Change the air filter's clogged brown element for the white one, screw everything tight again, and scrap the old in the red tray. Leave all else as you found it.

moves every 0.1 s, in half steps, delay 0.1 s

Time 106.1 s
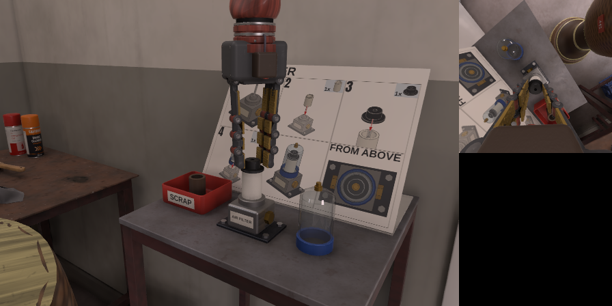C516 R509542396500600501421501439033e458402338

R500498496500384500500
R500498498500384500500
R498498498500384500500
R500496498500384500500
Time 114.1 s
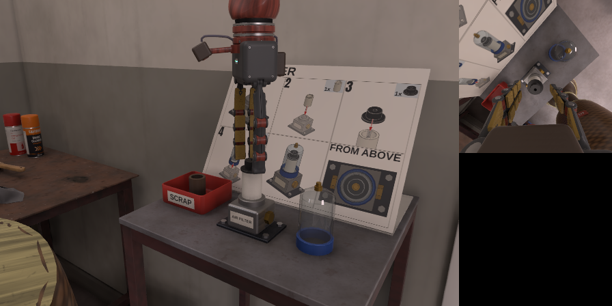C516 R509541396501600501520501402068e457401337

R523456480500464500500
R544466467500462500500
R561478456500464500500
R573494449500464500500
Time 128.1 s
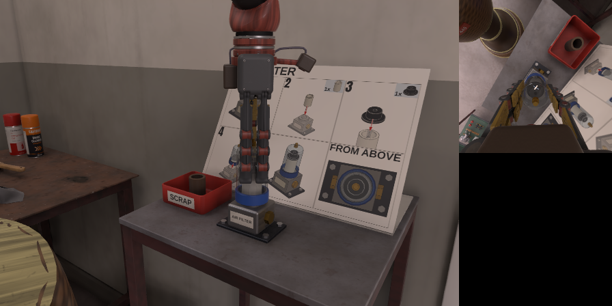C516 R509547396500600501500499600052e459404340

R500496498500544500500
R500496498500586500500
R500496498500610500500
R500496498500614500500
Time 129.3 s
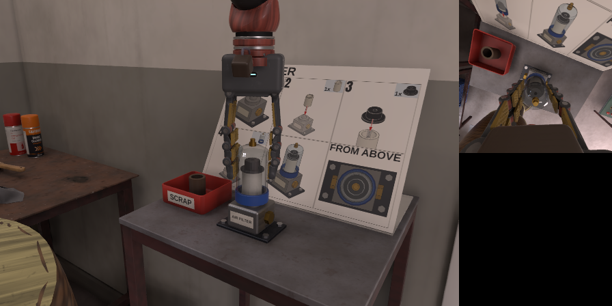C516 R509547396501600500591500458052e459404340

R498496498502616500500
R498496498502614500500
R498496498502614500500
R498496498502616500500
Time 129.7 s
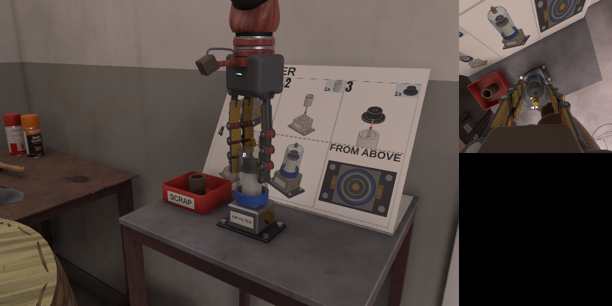C516 R509547396501600500523500403052e459404340

R498496498502616500500
R498496498502614500500
R498496498502614500500
R498496498502616500500
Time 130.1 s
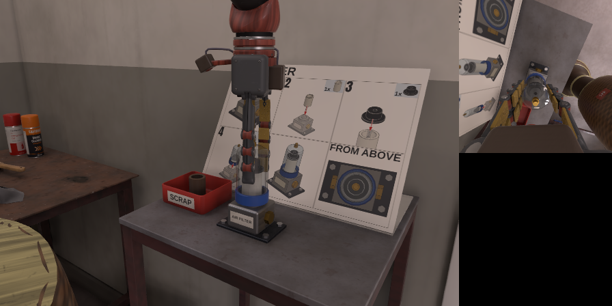C516 R509547396500600500455500411052e460404340

R500496498502616500500
R500496498502616500500
R500496498502614500500
R500496498502614500500
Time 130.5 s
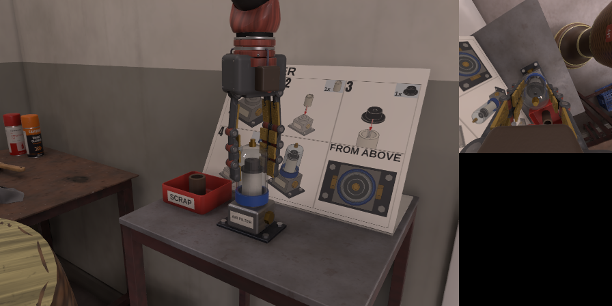C516 R509547396500600500404500472052e460404340

R500496498502616500500
R500496498502608498500
R500496498500570498500
R500496498500528500500
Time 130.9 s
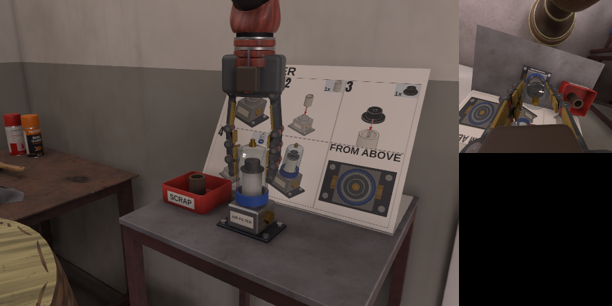C516 R509547396500600501411500546052e460404340

hold
R500496498500500498500
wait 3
R500496498500500498510
hold
R500496498500498498500
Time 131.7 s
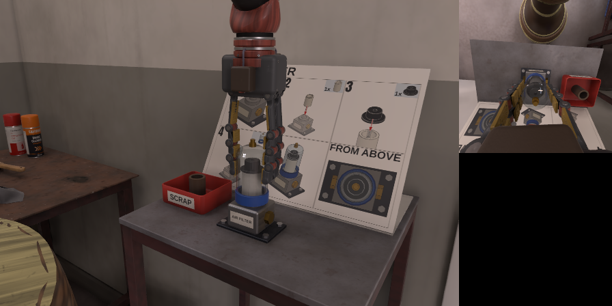C516 R509547396500600501414500550052e460404340

R500496498500494498500
R498496498500486500500
R498498496500472500500
R500498496500440500500
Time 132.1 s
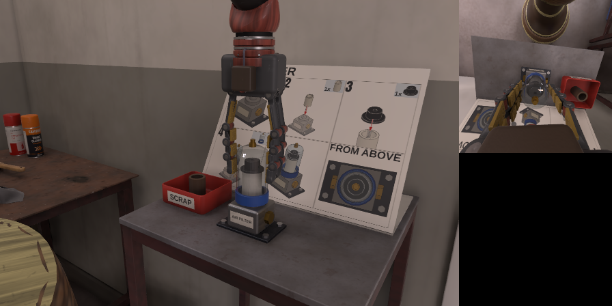C516 R509547396500600501409500541062e460404340

R500498496500408500500
R500496496500390500500
R498496496500388500500
R498496496500388500500
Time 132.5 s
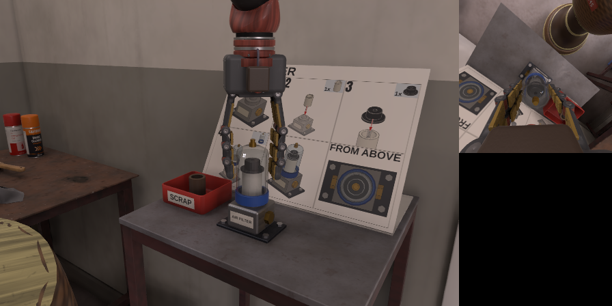C516 R509547396500600500404501473062e459404340

R500498498500388500500
R500498498500388500500
R500496498500388500500
R500496496500388500500
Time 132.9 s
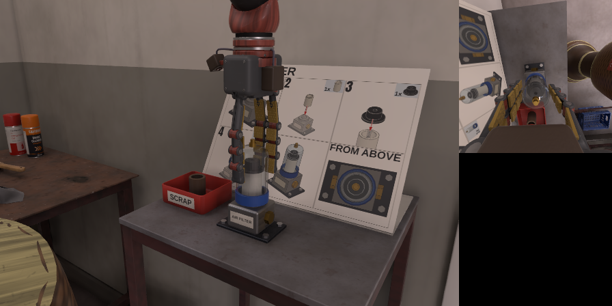C516 R509547396501600500460501408062e459404340

R500496496500388500500
R500498496500388500500
R500496498500388500500
R500496498500388500500
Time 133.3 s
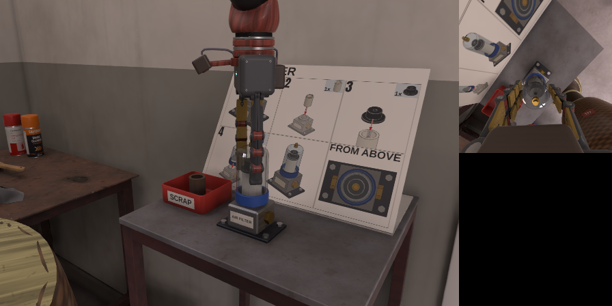C516 R509547396501600501537500407062e459404340

R500496498500388500500
R500498496500388500500
R500498496500388500500
R500498496500388500500
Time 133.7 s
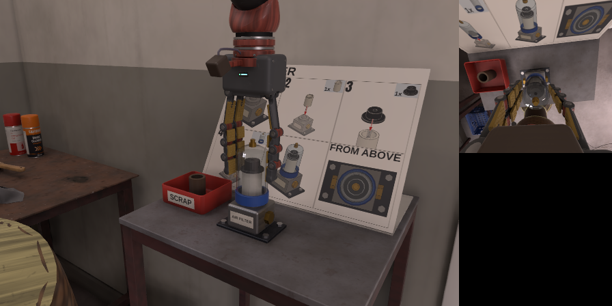C516 R509547396500600501587500451062e460404340

R500496498500388500500
R498496498500388500500
R498496498500388500500
R498498496500388500500
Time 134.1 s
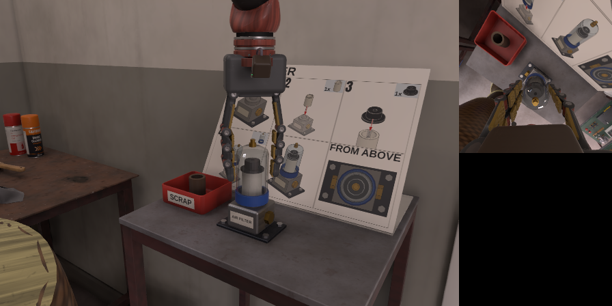C516 R509547396500600500593500537062e460404340

R500496498500388500500
R500496498500388500500
R500496498502388500500
R500498496502388500500
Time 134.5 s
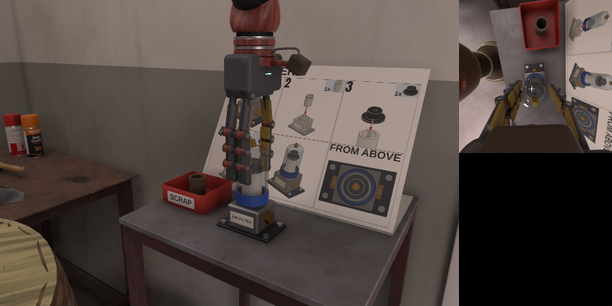C516 R509547396500600501540499592062e460404340

R500498496500396498500
R500496496500432498500
R498496498500472500500
hold
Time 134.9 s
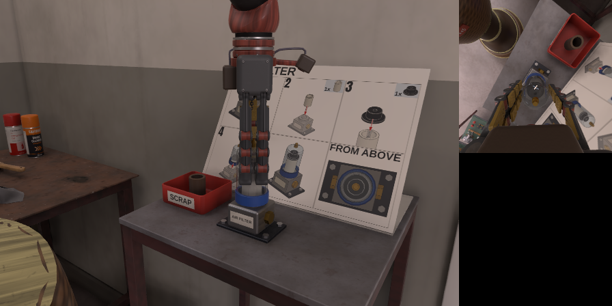C516 R509547396501600501500499600062e459404340

hold
hold
R500496496500500500480
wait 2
R500498498
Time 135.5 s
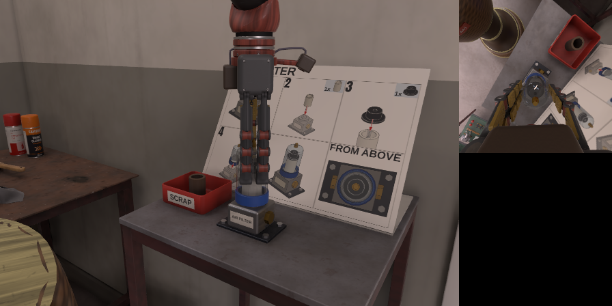C516 R509547396500600500500500600062e460404340

hold
hold
hold
hold
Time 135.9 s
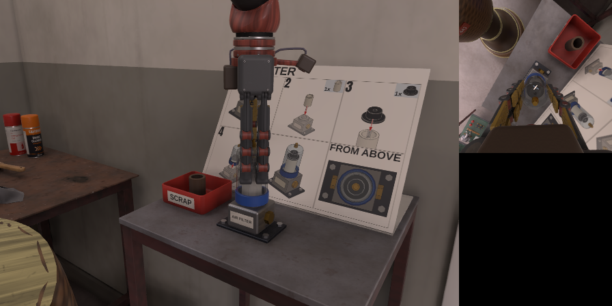C516 R509547396500600500500500600052e460404340

hold
hold
R498496496502524500500
R500496496502568500500
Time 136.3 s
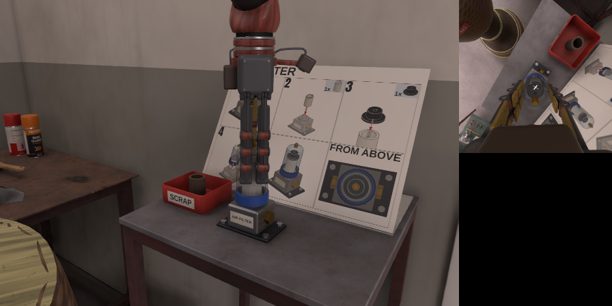C516 R509547396500600500505500600052e460404340

R500498496502602500500
R500498498502614500500
R498498498502614500500
R498498498502614500500
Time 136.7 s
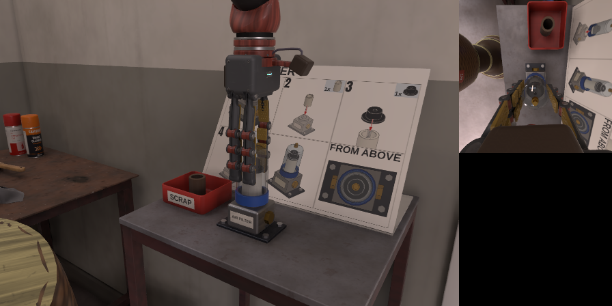C516 R509547396500600500572500570052e460404340

R498498498502614500500
R498496498502616500500
R498496498502616500500
R498496498500616500500
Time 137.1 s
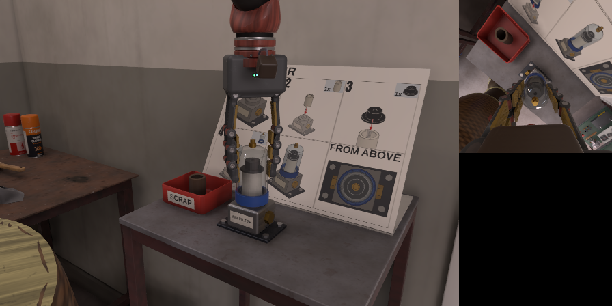C516 R509547396500600500599500487052e460404340

R498496498500614500500
R498496498500614500500
R498496498502614500500
R500496498500616500500
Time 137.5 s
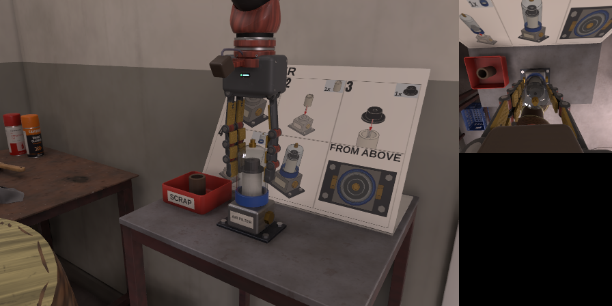C516 R509547396500600501567500426052e460404340

R500496498500616500500
R500496498500616500500
R500496498500614500500
R500496498500614500500
